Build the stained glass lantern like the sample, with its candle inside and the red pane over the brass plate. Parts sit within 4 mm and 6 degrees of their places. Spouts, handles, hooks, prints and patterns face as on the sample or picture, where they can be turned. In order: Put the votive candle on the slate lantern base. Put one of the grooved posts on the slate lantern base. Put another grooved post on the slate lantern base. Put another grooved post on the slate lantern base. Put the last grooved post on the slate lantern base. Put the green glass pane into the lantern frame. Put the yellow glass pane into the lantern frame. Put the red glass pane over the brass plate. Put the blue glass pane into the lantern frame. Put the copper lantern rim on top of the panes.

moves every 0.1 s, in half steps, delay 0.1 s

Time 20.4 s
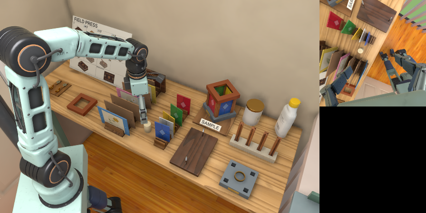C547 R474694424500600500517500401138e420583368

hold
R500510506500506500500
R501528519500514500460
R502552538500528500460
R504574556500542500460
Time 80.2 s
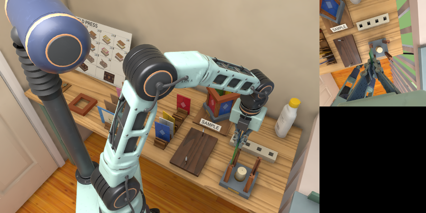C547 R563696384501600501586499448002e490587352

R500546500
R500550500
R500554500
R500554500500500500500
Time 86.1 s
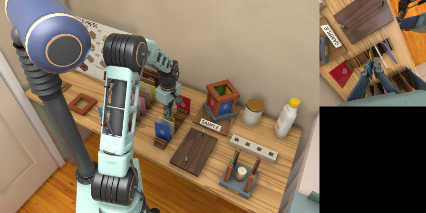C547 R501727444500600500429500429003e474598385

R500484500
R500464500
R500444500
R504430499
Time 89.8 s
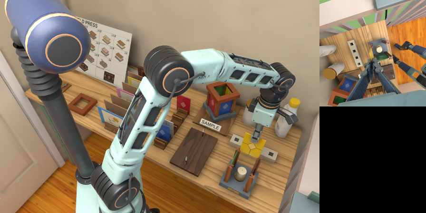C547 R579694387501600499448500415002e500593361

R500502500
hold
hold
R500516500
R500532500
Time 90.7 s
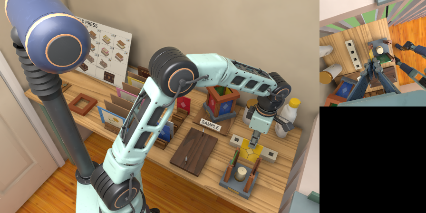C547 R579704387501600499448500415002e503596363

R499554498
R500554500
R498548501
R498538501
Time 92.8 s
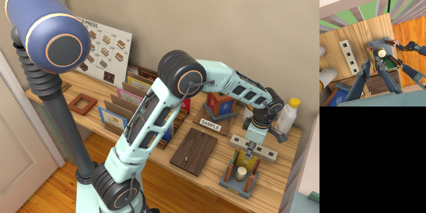C547 R578716387501600500448500415023e508600365

R477404536
R462410557
R450424577
R440438589
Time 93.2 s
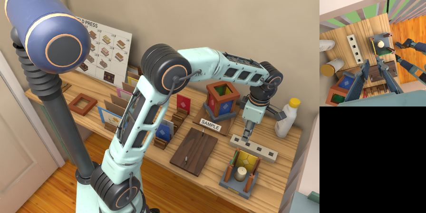C547 R574698394501600500448500415026e499594363

R434456598
R432468603501498502500e468500529
R432480603
R430488603
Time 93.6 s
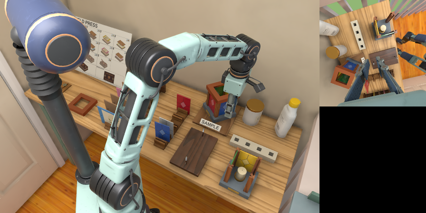C547 R558686418501600500448500414026e491592367

R428498604
R431506605
R431518605
R429526602
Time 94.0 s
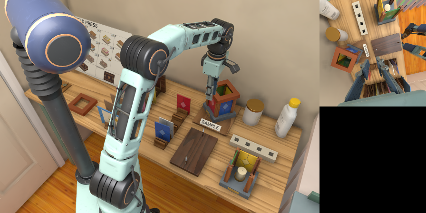C547 R545686438500600499448500414026e486595376

R431536601
R436546595
R442564588
R448576577
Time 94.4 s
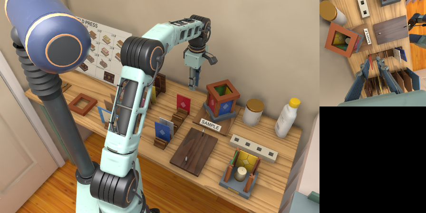C547 R528695462500600499449499414026e484603388

R460586558503498501500
R476588537
R489570517
R498546505
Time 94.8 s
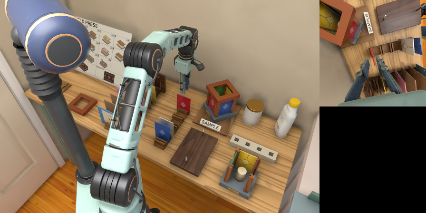C547 R521711473500600499449499414026e483613399

R500522500502500499500
hold
hold
hold
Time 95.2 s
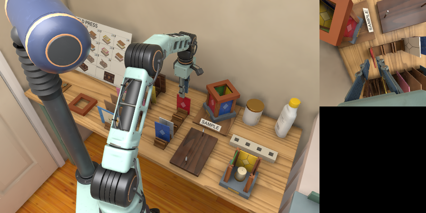C547 R520718473500600500449500414026e483615401

hold
R501516497
R500532496
R499542498
R499542498500500500474
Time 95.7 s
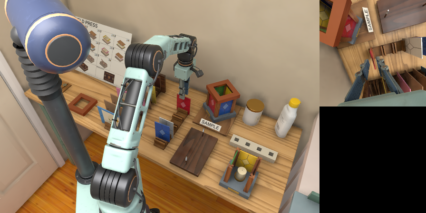C547 R521720473500600500449500414026e484616401

R500530500
R500514500
hold
hold
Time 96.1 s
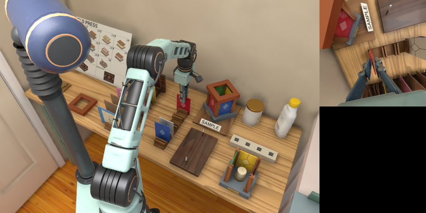C547 R521727473500600500449500414007e484618403

hold
hold
hold
R500480500
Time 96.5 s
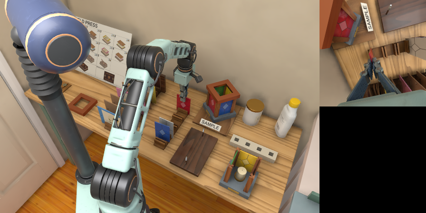C547 R521728473500600500449500414002e484618403

R500460500
R500440500
R502428495
R508418482
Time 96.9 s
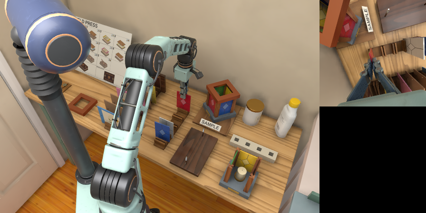C547 R520720473500600500449500414002e483615401

R518412463
R530414437500502500500
R537424417
R542440403
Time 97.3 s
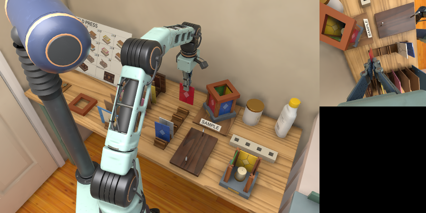C547 R523704467500600501449501414002e483605391

R546452397
R549462392
R549470392
R548476390
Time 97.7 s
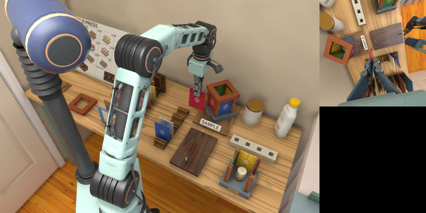C547 R534691443500600501448501414002e483594376

R550482389498502501500
R551486387
R551490387
R551492387
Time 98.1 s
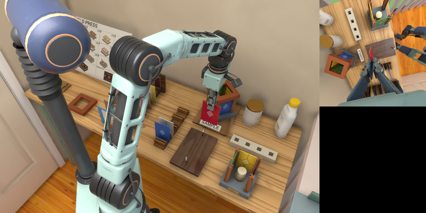C547 R545686419500600501448501415002e483588362

R550496389
R552500388
R551504387
R550506389e509500484
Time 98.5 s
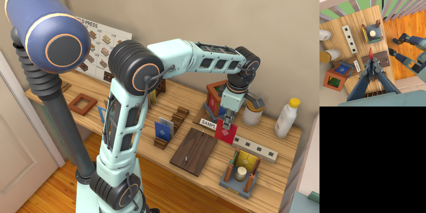C547 R554686397500600501448501415002e484585353

R545508398498502501500
R534512421
R526516443
R514520469
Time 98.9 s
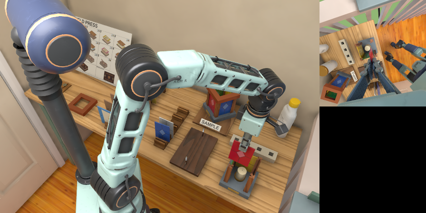C547 R565688372499600501447500415002e487585350

R505520492499500498500
R500512500
hold
hold
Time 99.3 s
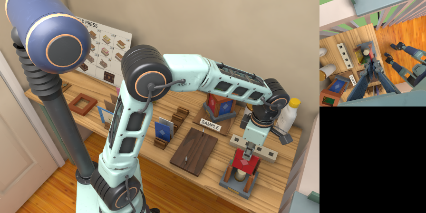C547 R567691368500600500447500415002e488586351

R501500502
hold
hold
hold
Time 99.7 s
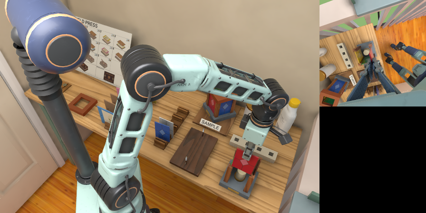C547 R567692369500600500447500415002e488586351

hold
R502504499
R504508500500498500500
R503510501
R500510500
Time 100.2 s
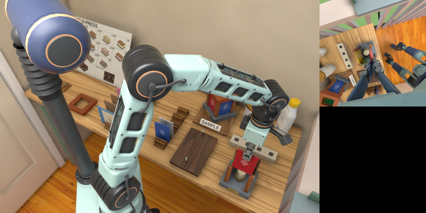C547 R567693369500600500448500415002e489586351

R499512498
R500512500
R500510500
hold
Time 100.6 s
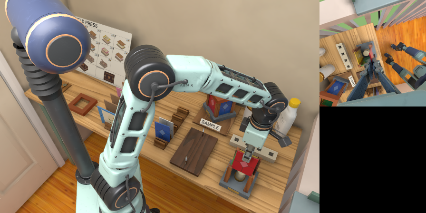C547 R567695368500600500448500415002e490587352

hold
hold
R500516500
R500532500
R500546500
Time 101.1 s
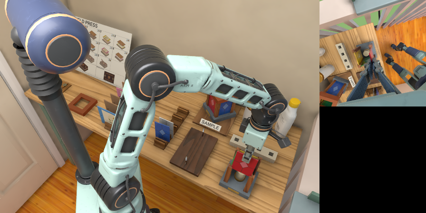C547 R567697368500600500448500415002e491587352

R501550502
R498556501
R500554500
R500554500
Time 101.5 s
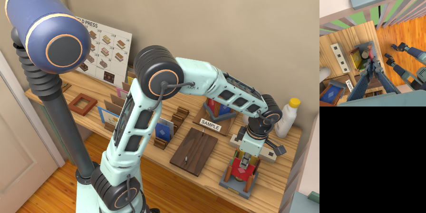C547 R567708369500600500448500415002e495590355

R500552500
R500548500
R500538500
R500526500
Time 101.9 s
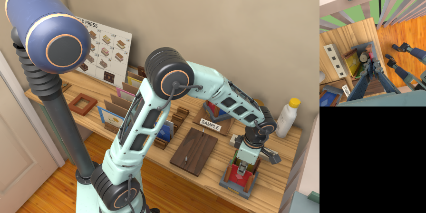C547 R568719369500600500448500415002e501593358

R500516500
hold
R500504500
R500504500
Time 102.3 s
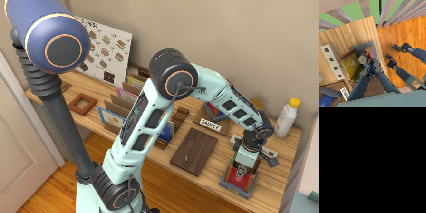C547 R567723369500600500448500415002e503594359

hold
hold
R500502500
R500500500500500500514
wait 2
R500498500
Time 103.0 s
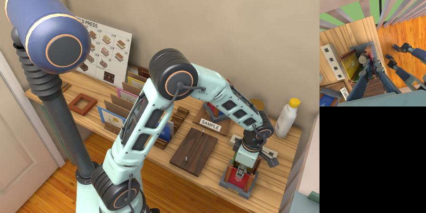C547 R567723369500600500448500415013e502594359

hold
hold
hold
R500482500
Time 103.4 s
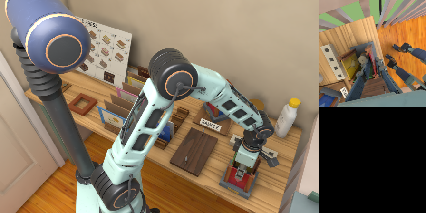C547 R567723369500600500448501415020e502594359

R500466500
R500472500
R500490500e501496487
R500498500498500501493e507496480
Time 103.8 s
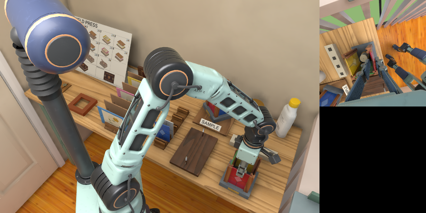C547 R567718369501600500448501415020e500592358

R496472501e490488478
R492432507500498500500
R477408519
R461408532501498502500
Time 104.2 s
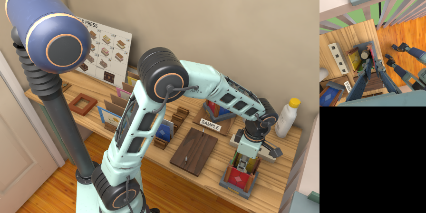C547 R566708370501600500448500414013e497589353

R444418549501496502500
R429430561
R419446567498498501500
R414462571
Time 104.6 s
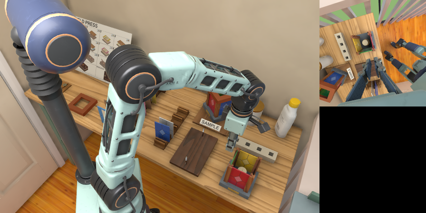C547 R553691381501600500450501413013e483584347

R409474575501496502500
R408484578
R409494575501496502500
R408504578
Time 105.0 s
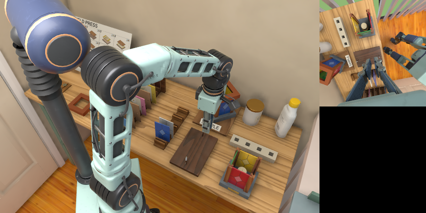C547 R536686395501600500452500413013e473581344

R408514578501498502500
R409522575501498502500
R500500500500500500500
hold
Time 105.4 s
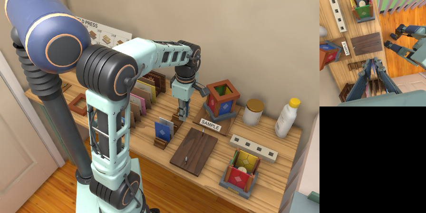C547 R514689413501600499454499411013e471581346

hold
hold
hold
hold
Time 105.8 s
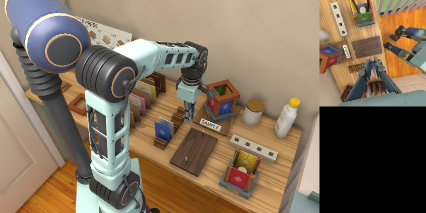C547 R520687408501600499453500412013e471581345

B500500505
B500500517
B500500534
B500500549
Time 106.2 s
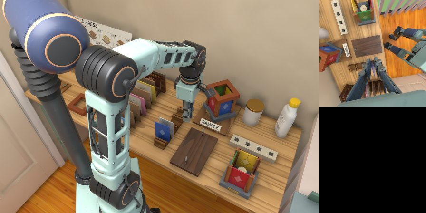C547 R519687409501600500455500411013e471581345

B500500560
B500500566
B500500567
B500500563
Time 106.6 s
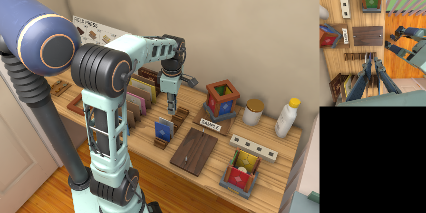C547 R502687420501600500473500404013e468581348

B500500556
B500500544
B500500528
B500500511
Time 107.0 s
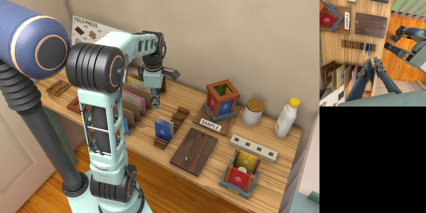C547 R489687426501600500487500401013e465581350

hold
hold
R505518502500506500500 B500500501
R511542507500514500500
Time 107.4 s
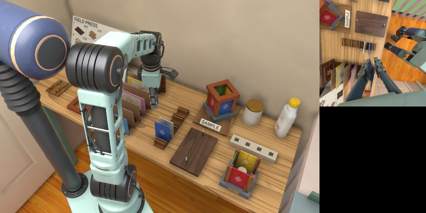C547 R487687427501600500489500401013e465581350

R521572509500524500500
R528590513501532502500
R526598512501534502500
R519594510502530499500
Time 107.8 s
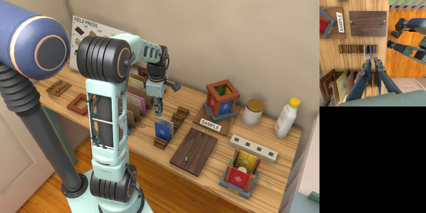C547 R491701429500600499473499404013e467583360

R508572505502522499500
R502544499502512499500
R502520499
hold
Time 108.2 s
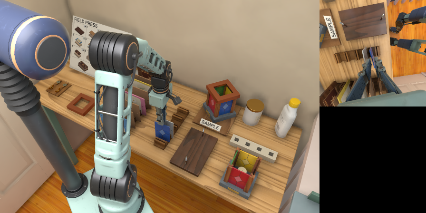C547 R494717430500600499457499410013e470588370

hold
hold
hold
R498516501
R499534503500502500500
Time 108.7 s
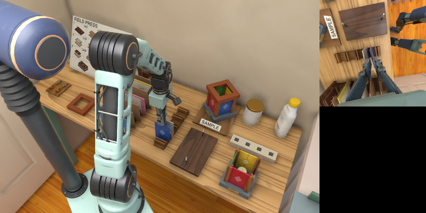C547 R494718430500600500457500410013e470588370

R499542503
R501540502500500500487
R500528500
R500514500
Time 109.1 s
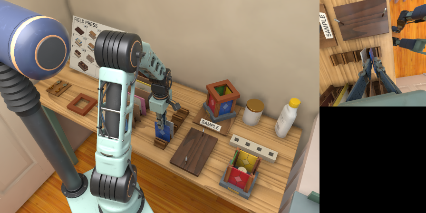C547 R494727431500600500457500410006e472590376

hold
hold
hold
R500486500
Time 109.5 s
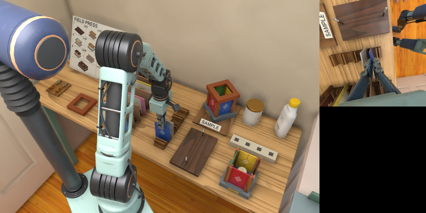C547 R494727431500600500457500410002e472591377

R500468500
R500446500500498500500
R504432499500492500500
R514420492500482500500
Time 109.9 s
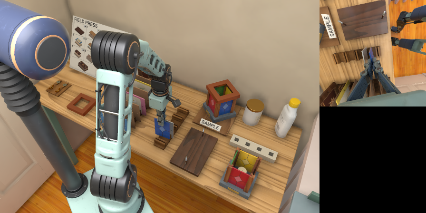C547 R494719431500600500458500409002e471589373

R528414483498470501500
R548414469498464501500
R565424458498462501500
R579436449500460500500
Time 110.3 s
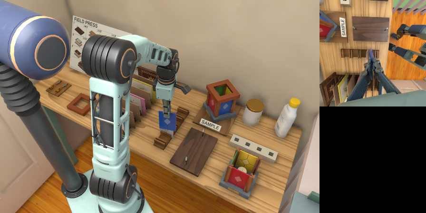C547 R502701425500600500479500402002e470584360

R588450443500458500500
R592460439500456500500
R594468439497458499500
R596476438497458499500
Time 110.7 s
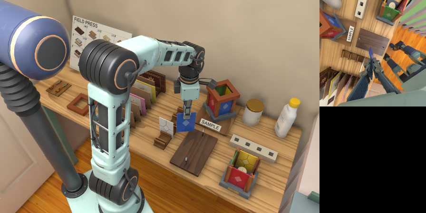C547 R521690413499600501511501401002e471582351

R598482437500458500500
R598486437500458500500
R597488435499458498500
R600492436499458498500
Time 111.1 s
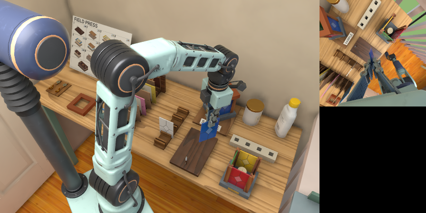C547 R542686399499600501541501409002e476583351

R598496437499458498500
R598500437499458498500
R599502435499458498500
R596508436499460498500
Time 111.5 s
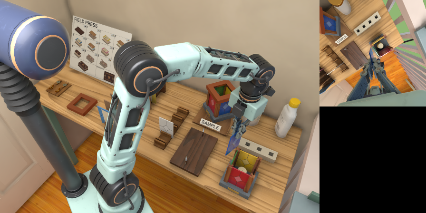C547 R563685385499600500567501426002e486585353

R589510443499462498500
R569514457499470498500
R546516470499478498500
R520518486499488498500
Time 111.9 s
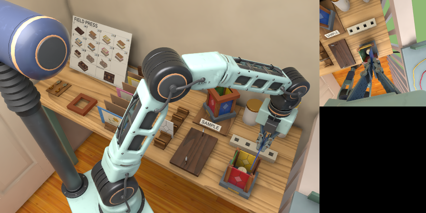C547 R580687374499600500582501443002e499590354

R505518496
hold
R499504503
hold
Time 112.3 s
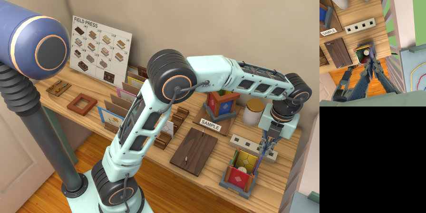C547 R582691372500600500585500448002e501592354

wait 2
R500502500
R500506500
R500508500
R500510500
